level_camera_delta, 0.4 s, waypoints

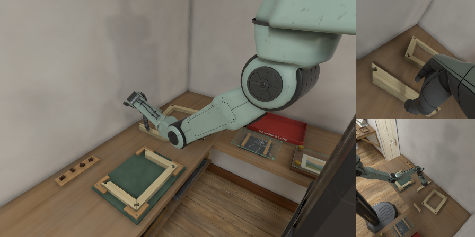R -149 657 950, 0 100 0, 58 0 82, 36, tips 19 18 149, 19 94 150, 8 53 89, -13 49 80. Base. Camera 720, 0 54 84, 100 -1 0

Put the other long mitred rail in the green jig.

R499538500500499500492t500506500i500493500m500500500r500500500 B500500500
